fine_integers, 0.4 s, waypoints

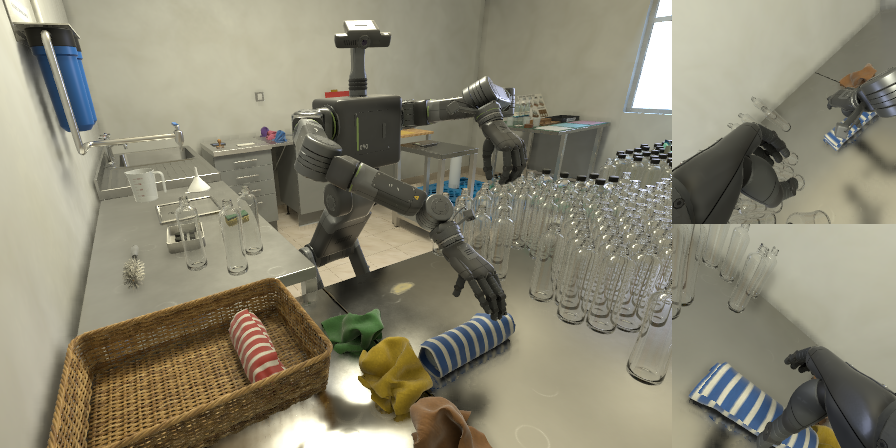R 651 -184 125, 13 0 -99, 99 -3 13, 96, tips 17 -13 123, 21 106 124, 4 106 125, -13 107 122, -28 104 102. L 536 17 353, 0 0 -100, -98 22 0, 31, tips 15 -24 124, 21 -70 125, 4 -70 125, -13 -70 122, -28 -72 110. Base. Camera 1037 -816 604, -77 52 -38, 57 82 -4
65101,-18397,12532,21863,21145,1417,9600,1692,-1271,12295,2091,10590,12393,429,10648,12538,-1261,10739,12154,-2812,10433,10219,53636,1730,35298,19597,-24508,31,3078,1506,-2407,12399,2075,-6999,12481,400,-6970,12491,-1277,-7027,12186,-2788,-7189,10957,0,0,0

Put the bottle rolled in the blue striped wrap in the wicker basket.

65351,-19789,8532,21853,21120,1544,9600,1467,-1270,12327,2081,10624,12461,423,10626,12542,-1255,10712,12162,-2796,10446,10257,53646,1717,35258,19679,-24422,13,3094,1518,-2389,12401,2072,-7002,12479,403,-6973,12487,-1273,-7007,12181,-2783,-7205,10957,23,-4,0
